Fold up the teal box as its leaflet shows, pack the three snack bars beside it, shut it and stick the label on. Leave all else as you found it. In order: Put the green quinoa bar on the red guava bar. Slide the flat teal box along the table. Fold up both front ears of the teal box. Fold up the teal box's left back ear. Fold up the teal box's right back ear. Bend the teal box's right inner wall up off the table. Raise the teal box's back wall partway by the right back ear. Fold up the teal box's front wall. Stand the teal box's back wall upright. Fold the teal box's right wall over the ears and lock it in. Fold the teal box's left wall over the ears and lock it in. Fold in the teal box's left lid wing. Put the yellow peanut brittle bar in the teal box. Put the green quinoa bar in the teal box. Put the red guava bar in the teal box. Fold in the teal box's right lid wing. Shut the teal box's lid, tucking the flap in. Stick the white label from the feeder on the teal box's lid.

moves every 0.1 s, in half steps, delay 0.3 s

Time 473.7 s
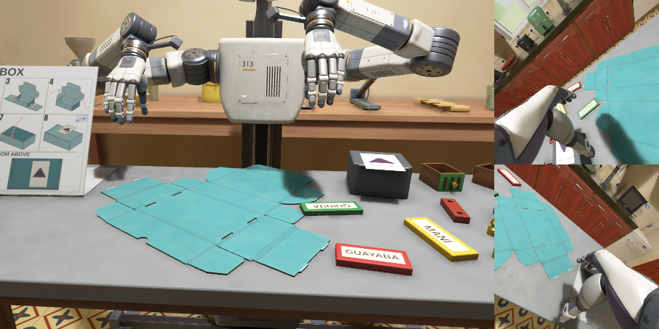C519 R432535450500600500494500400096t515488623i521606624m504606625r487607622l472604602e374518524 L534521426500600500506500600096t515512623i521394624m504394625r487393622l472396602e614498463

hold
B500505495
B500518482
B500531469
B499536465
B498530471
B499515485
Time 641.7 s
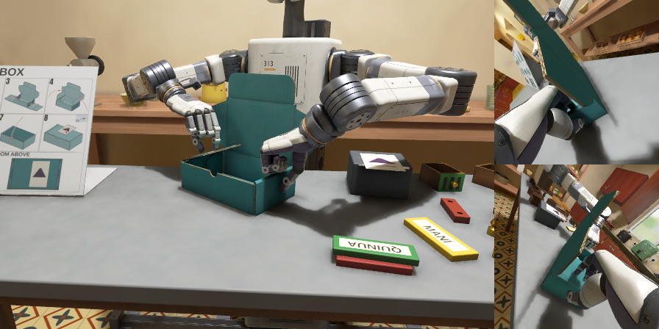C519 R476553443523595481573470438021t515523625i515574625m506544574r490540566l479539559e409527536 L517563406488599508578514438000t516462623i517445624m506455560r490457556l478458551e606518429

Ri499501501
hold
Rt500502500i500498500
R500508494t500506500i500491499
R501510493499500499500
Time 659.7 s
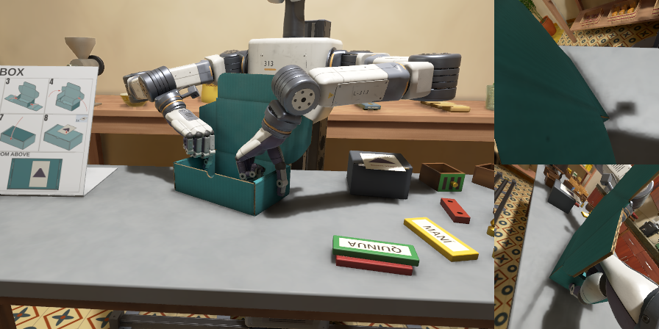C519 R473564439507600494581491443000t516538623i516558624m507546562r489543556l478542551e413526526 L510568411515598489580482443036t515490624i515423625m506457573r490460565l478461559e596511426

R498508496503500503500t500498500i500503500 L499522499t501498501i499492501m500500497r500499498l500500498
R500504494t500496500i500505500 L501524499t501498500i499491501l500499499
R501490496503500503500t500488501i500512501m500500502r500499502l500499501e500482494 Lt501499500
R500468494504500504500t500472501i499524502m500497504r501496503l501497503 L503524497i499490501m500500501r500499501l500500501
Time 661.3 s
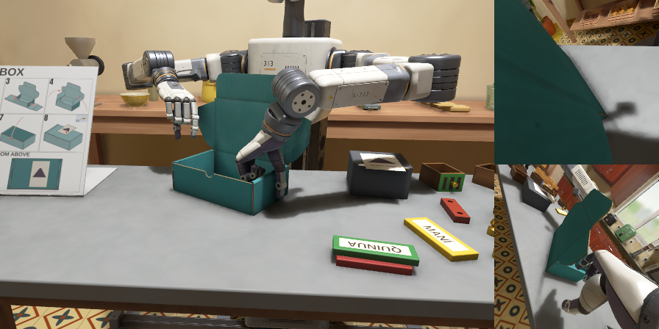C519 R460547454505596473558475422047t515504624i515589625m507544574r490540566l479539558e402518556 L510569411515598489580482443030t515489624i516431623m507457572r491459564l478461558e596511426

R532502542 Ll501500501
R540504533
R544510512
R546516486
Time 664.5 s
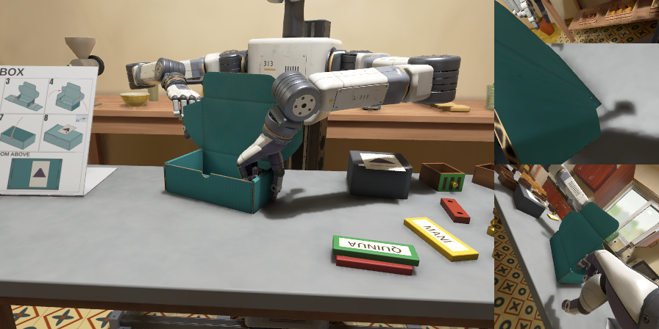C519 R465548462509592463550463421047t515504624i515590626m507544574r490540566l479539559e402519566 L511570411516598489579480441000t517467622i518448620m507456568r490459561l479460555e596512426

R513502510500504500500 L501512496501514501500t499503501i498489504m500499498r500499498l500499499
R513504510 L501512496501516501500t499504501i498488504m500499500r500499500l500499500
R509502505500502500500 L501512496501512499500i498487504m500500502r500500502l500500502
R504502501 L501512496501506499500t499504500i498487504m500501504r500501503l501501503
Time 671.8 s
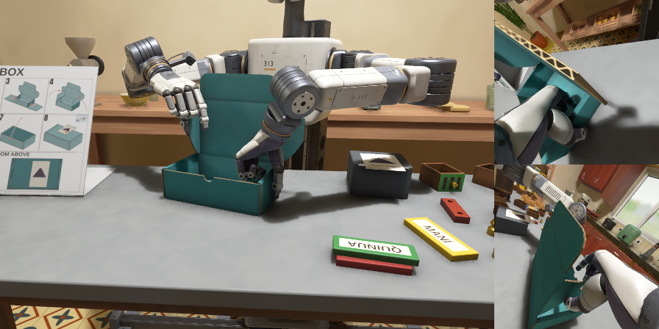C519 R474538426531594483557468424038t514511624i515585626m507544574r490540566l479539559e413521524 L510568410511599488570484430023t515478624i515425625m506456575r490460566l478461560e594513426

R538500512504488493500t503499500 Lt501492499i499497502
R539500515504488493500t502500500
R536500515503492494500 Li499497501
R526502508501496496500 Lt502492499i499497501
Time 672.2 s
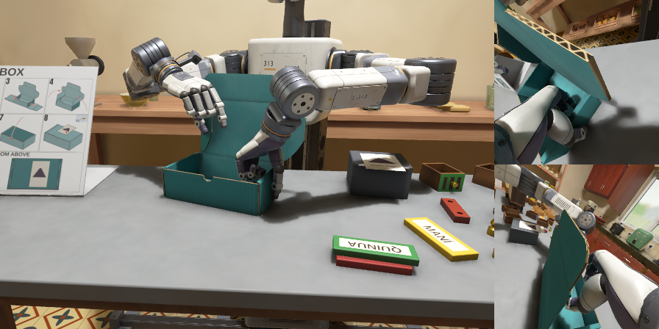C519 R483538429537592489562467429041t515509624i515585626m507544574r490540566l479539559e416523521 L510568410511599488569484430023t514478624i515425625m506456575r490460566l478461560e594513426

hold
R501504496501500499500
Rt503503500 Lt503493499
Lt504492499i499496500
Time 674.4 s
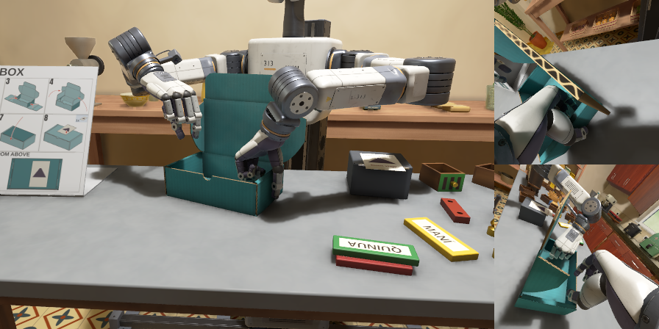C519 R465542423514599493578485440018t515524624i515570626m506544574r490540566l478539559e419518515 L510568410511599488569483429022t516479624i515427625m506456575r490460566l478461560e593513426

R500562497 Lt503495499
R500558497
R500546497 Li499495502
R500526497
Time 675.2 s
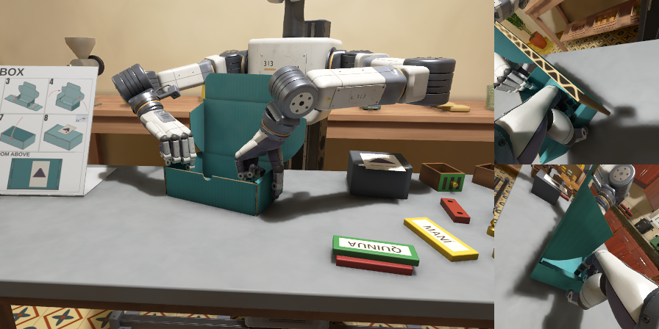C519 R463562425509599493580489441018t515524624i515570626m507544574r490540566l478540559e418526518 L510568410511599488569484429022t516479624i515428626m506456575r490460566l478461560e593513426

hold
Rt500504500i500494500 Lt501495499
Rt500504500i500494500 Lt501495500i498494501
Rt500504500i500494500
Ri501494500
Rt500504500i501493500 Li499494501
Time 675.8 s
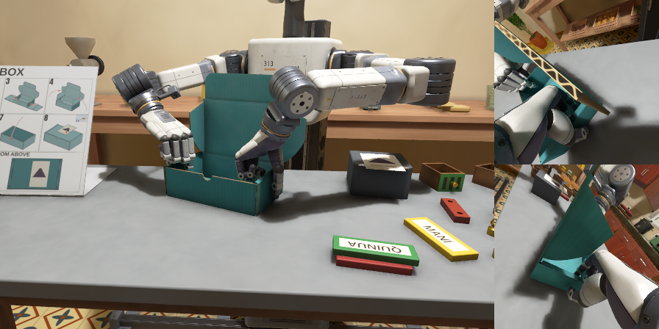C519 R463562425508599493580489441011t515528624i515565626m507544573r490540566l478540559e418526518 L510568410511599488569484430022t516479624i515427625m506456575r490460566l478461560e593513426

Rt500504500i501494500 Lt501496499
Rt500504500i501493499
Rt500504499i501493498 Li499494501
Rt501512496i502486494m500500498r500500498l501500498
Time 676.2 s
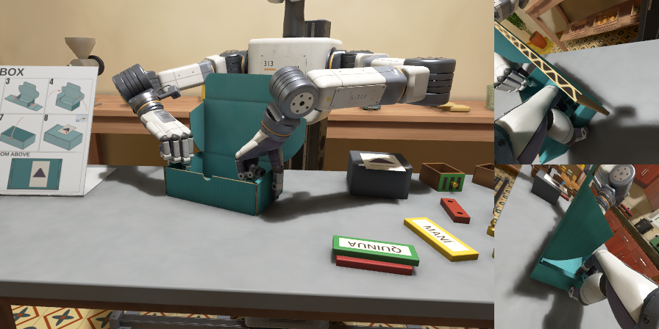C519 R463562425508599493580489441004t515532624i516558626m507544573r490540566l478540559e418526518 L510568410511599488569483430022t515479625i515427625m506456575r490460566l478461560e593513426

Rt502520492i504478490m500500497r500500497
Rt502522491i504478489m500500497r500500497l501500497
Rt503522491i505477489m500500497r500500497
R497506494i504477490m500500497r500500497l500500498
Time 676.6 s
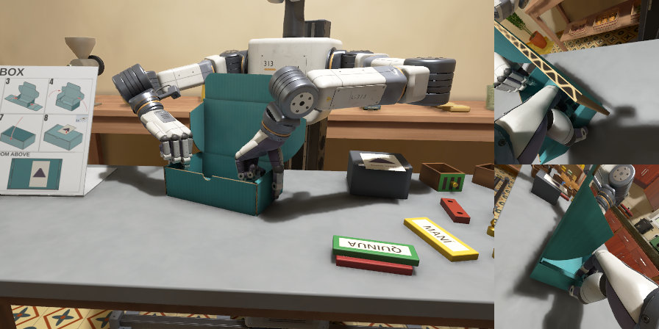C519 R463562425508599493580489441000t515534624i516554626m507544573r490540566l479539559e418526518 L510568410511599488569483430023t515479624i515427625m506456575r490460566l478461560e593513426

Rm500500497r500500497l500500498 Lt501497500
Rt503521492m500500497r500500497l500500498 Li499493502
hold
Ri504477489m500500497r500501497l500501498
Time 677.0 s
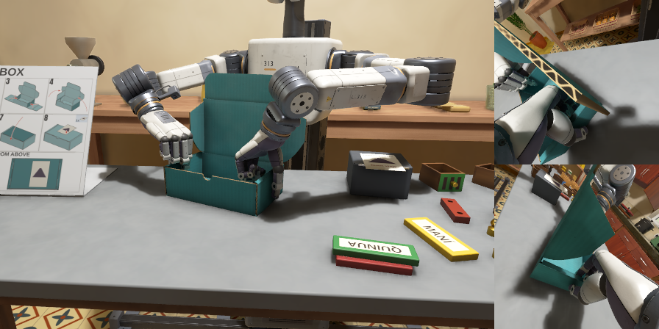C519 R463562425508599494580489441000t515535624i517554626m507544569r490540562l479540556e418526518 L510568410511599488569483430023t515479624i515427625m506456575r490460566l478461560e593513426

Li499493501
hold
Rm500501498r499501499l500501498
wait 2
R500506503500504500500r500501499 L508530494t500501499i499488500
R504508510500510500500 L510528493t500502499
R509508514503512500500 L513526493i499487500
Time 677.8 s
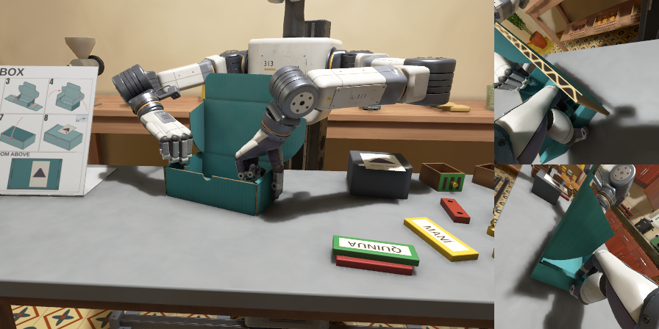C519 R463562425509599494580489441000t515535624i516553626m507545563r490541557l478541551e418526518 L510568410511599488569483430023t515479625i515427626m506456575r490460566l478461560e593513426

R512508517503512500500 L511522494t500503500
R513508515500512500500 L511520494t500502501
R513508515500510500500 L510518496t500502501i500491501
R512510517501510499500 L510516496
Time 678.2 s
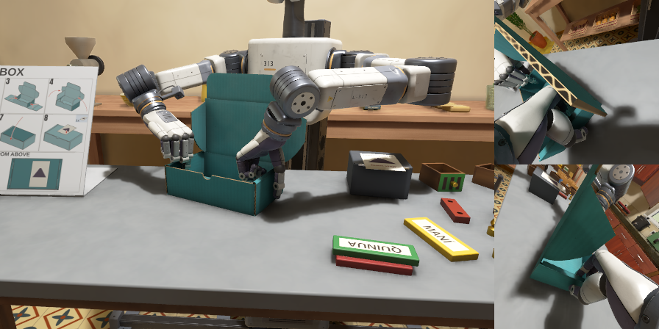C519 R464562427508599493577489437000t514535624i516553626m507545563r490542556l478541551e416526520 L511568410511599488569483430026t515481624i515424625m506456575r490460566l478461560e594513426

R512510517501510499500 L510516496
R507510510503508500500 L507516496i500493500
Li500495500
hold
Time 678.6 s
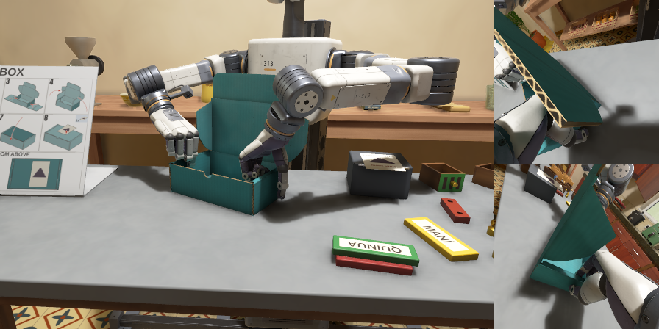C519 R466562431507599492572489431000t514535624i516553626m507545563r490542556l478541551e414526524 L512568410512598487569482430030t515483625i515421626m506456575r490460566l478461560e595512426

L503516497i500496500m500501499
Rt504522492i504478490r500501499 Li500497500
L500500497501496499500t500508500i500488500
R501510499500500500500 L496470502503490500500i500487500e506480500
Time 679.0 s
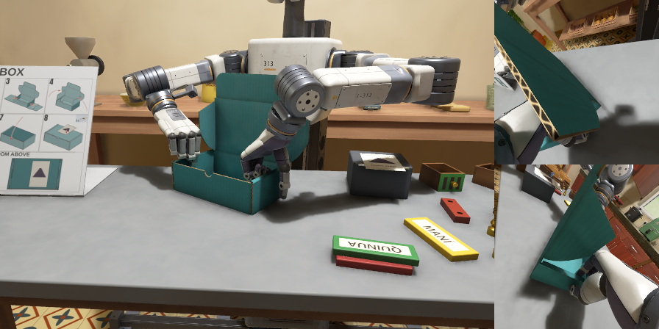C519 R467562432507599493569490428000t515535624i516553626m507545563r490542556l478541551e413525526 L513568410512598487569482430030t515483625i515420625m506456574r490460566l478461560e596512426

Re499498501 L494434500503486503500i500487499m499500500
L498410496502482504500i500501500
L511420483503478506500i500506500m500500501
L523450467504472507500i500507501
L536476454507468510500i500504500
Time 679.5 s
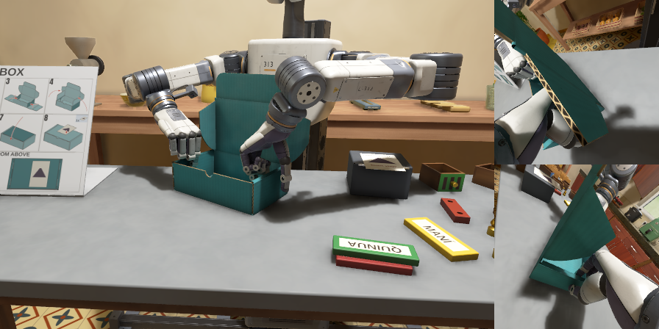C519 R467562432507599492569489429000t515535624i517553626m507545563r490543556l478541551e413525526 L512559410512599490574484435044t515491625i515407625m506457574r490460566l478461560e597507427

L541490451507464513500
L541496451507462513500
L537498452507464510500
Rt505522491 L529500458510466507500e530500509
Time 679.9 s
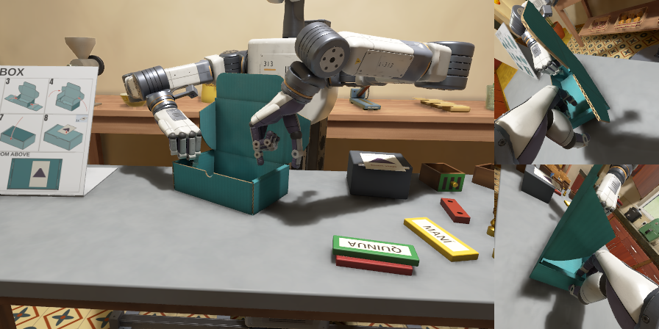C519 R467562432507599492569489429000t515535624i517553626m507545563r490543556l478541551e413525526 L516550405509599494585489448041t515492625i515414626m506457575r490460566l478461560e603506428

L518500464514466502500
L506500473518466498500
L498504476520466494500
L495504479521468492500
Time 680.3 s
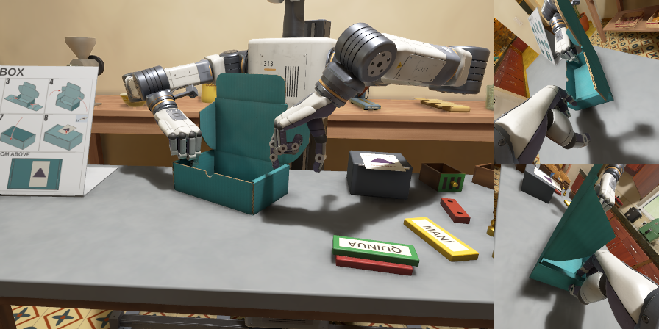C519 R467562432507599492569489428000t515535624i517553626m507545563r490543556l478541551e413524526 L524549395502600502596498472041t515492625i515415625m506457575r490460566l478461560e611507430

L495502479521468492500
L498502479520468494500
L499504477520468494500
L508506477518470495500
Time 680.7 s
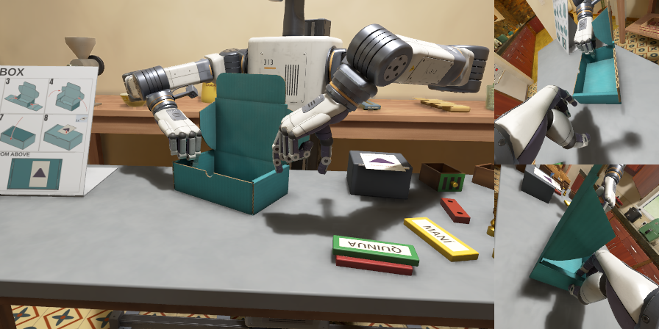C519 R467562432507599492569489429000t516535624i517554626m507545563r490543556l478541551e413524526 L524549391503599516600498495041t515492625i515415625m506457575r490460566l478461560e610507430

L521508478515476495500
L540512475513482498500e514500505
L556516473508488500500e524504506
Re499502501 L573518470506496503500e531508511
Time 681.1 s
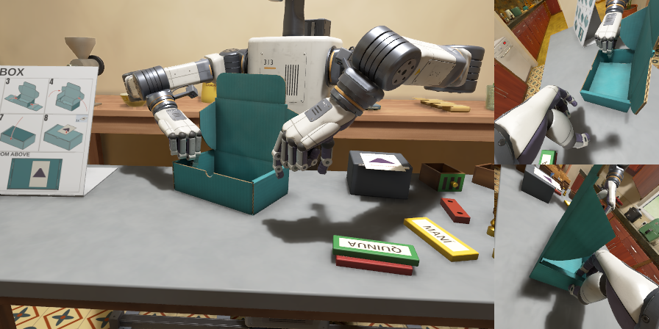C519 R467562432507599492569489429000t516535624i517554626m507545563r490543556l478541551e413524526 L525549387502595530598493517041t515492625i515415625m506457575r490460566l478461560e608507429

L590520470502502504500e536512512
L602524468500504506500e537514513
L605524468500506506500
L607526466499508504500
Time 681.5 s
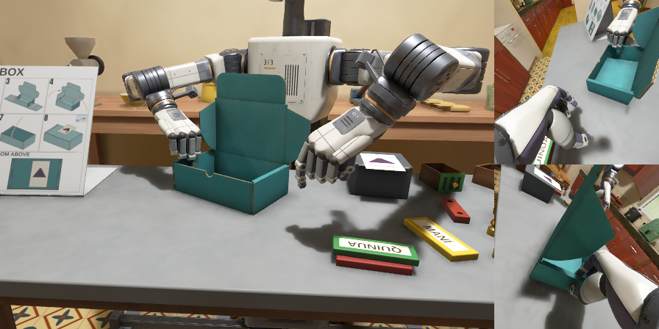C519 R467562432507599492569489429000t516535624i517554626m507545563r490543556l478541551e413524526 L538552382499593537597492525041t515492625i515415625m506457575r490460566l478461560e614508431

L608526468497508506500
L607524466497508506500
L608526468500508506500
L583520474499506504500
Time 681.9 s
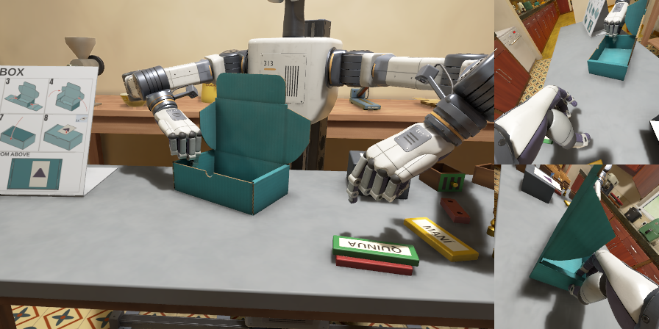C519 R467562432507599492569489429000t516535624i517554626m507545563r490543556l478541551e413524526 L560557375496593536598496521041t515492625i515415625m506457575r490460566l478461560e619512433

L542512488499504501500
hold
hold
hold
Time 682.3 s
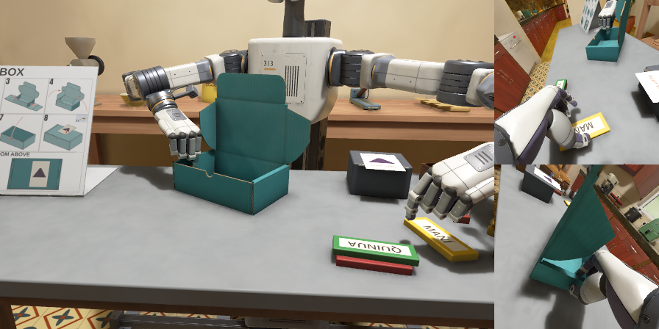C519 R467562432507599492569489429000t516535624i517553626m507545563r490543556l478541551e413524526 L578561370494593536599500517041t515492625i515415625m506457575r490460566l478461560e618514433

hold
hold
hold
L499518499
L499534499
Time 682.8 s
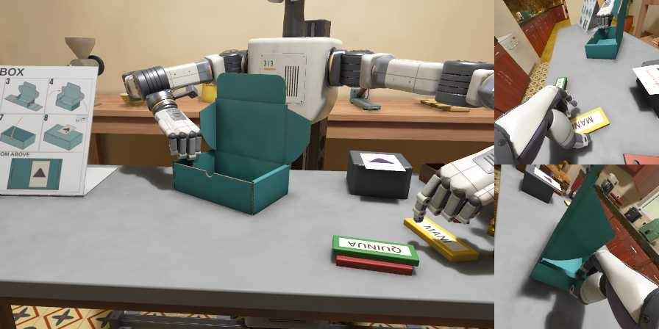C519 R467562432507599492569489429000t516535624i517554626m507545563r490543556l478541551e413524526 L579561370495593535599500516041t515492625i515415625m506457575r490460566l478461560e617514432

L499544499
L500542497500502500500e487510496
L499528499
L499510499
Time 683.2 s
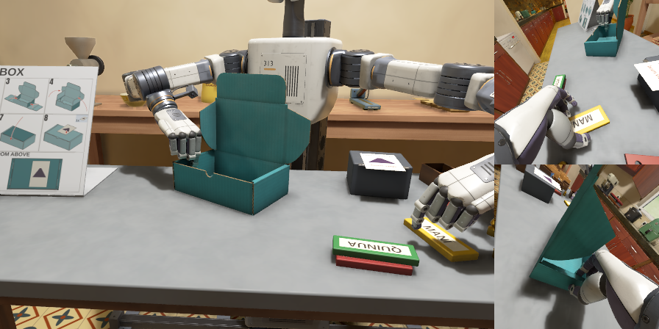C519 R467562432507599492569489429000t516535624i517554626m507545563r490543556l478541551e413524526 L579565370495593536599500516041t515492625i515415625m506457575r490460566l478461560e617515432

hold
Rt506521492
hold
Lt500497500i500505500
hold
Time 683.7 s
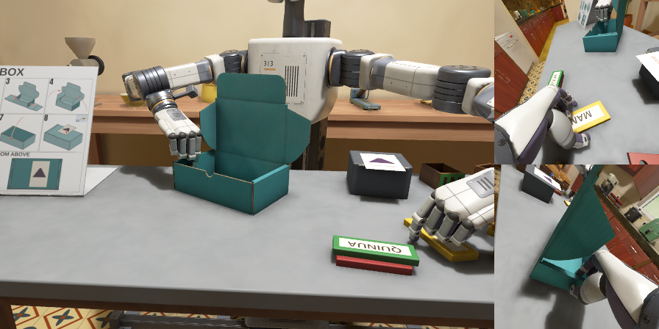C519 R467562432507599492569489429000t516535624i517554626m507545563r490543556l478541551e413524526 L579570370495593536599500515041t515492625i515415625m506457575r490460566l478461560e615517432

Lt500497500i500505500
Lt500497500i500505500
Lt500497500i500505500
Lt500497500i500505500
Lt500496500i500505500
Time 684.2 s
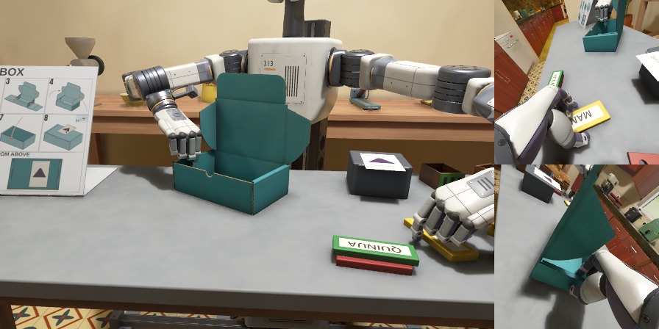C519 R467562432507599492569489429000t516535624i517554626m507545563r490543556l478541551e413524526 L579570370495593536599500515036t515489625i515419625m506457575r490460566l478461560e615517432

Lt500496500i500505500
Lt500496500i500505500
Lt500499500i500501500
Lt501494499i501506499m500500498r500500499l500500499
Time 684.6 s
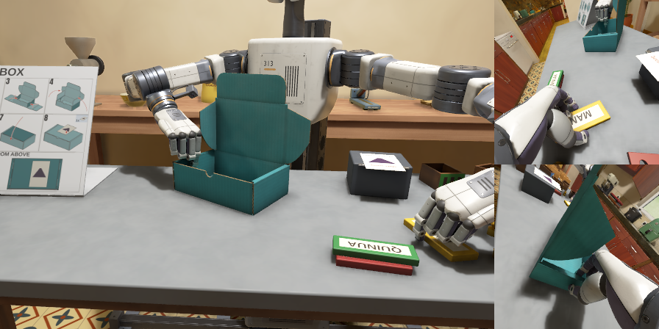C519 R467562432507599492569489429000t516535624i517554626m507545563r490543556l478541551e413524526 L579570370495593536599500515029t515485625i515426625m506457575r490460566l478461560e615517432

Lt501488498i501511497m500500497r500500497l501500497
Lt501485498i502515497m500500497
Li501514497m500500497r500500497
Lt501485498i502515497m500500497r500500497l501500498
Lm500500497l501500498
Lm500500497r500500497l500500498
Lm500500497r500500497l500500498
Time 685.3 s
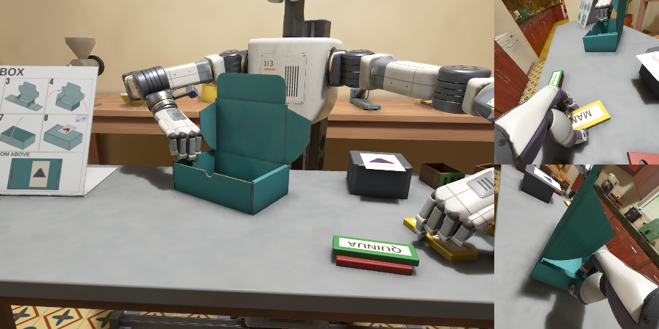C519 R467562432507599492569489429000t516535624i517554626m507545563r490543556l478541551e413524526 L579570370495593536599500515026t515483624i516428625m506457571r490460563l479461557e615517432

hold
Li501514497m500500497r500499497l500499498
hold
hold
